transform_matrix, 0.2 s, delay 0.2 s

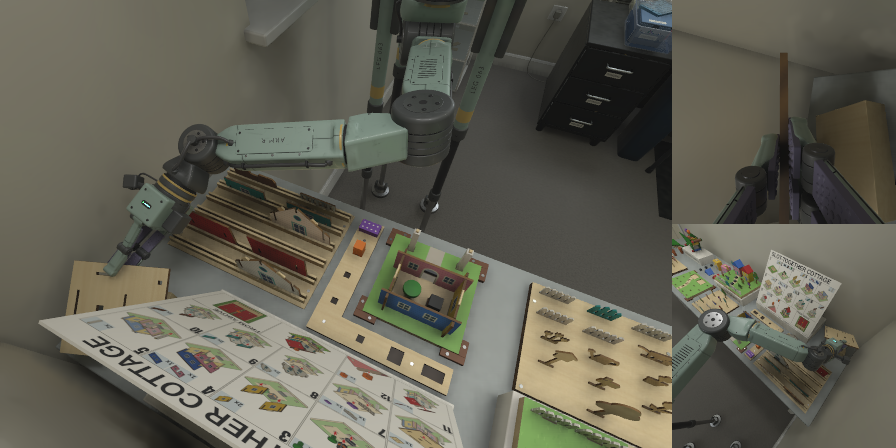R 941 -298 118, 88 -25 -41, -45 -14 -88, 5. Base. Camera 1011 145 621, -50 -24 -83, -43 90 -1
matrix: -0.160 -0.451 0.878 0.941 -0.959 -0.140 -0.246 -0.298 0.234 -0.881 -0.411 0.118; gripper: 0.005
base: 0.000 0.000 0.000

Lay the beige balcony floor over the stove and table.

matrix: -0.160 -0.449 0.879 0.941 -0.959 -0.139 -0.246 -0.297 0.232 -0.882 -0.409 0.170; gripper: 0.000
